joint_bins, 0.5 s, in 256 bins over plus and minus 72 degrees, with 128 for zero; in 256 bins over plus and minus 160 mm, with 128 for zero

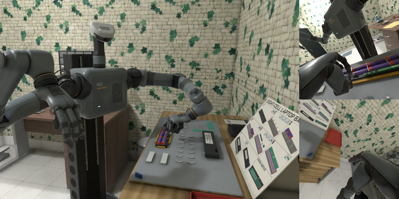R joints -13 66 50 119 -102 96 -172, 399 -404 238, 0 -1 -100, 100 -1 0, 96, tips 17 -13 122, 29 106 123, 6 107 125, -18 107 121. L joints 63 67 -64 103 138 -92 -86, 409 159 60, -30 -6 -95, 69 68 -26, 0, tips 16 -37 107, 25 -54 109, 6 -45 64, -13 -42 57. Torso joints 601. Base. Camera 931 -695 461, -60 77 -22, 79 62 2

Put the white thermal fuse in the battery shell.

128 128 128 128 128 128 128 255 128 128 128 128 128 128 128 128 128 128 128 128 126 126 126 130 125 127 124 0 128 128 128 128 128 128 128 128 128 128 128 128 128 128 128 128
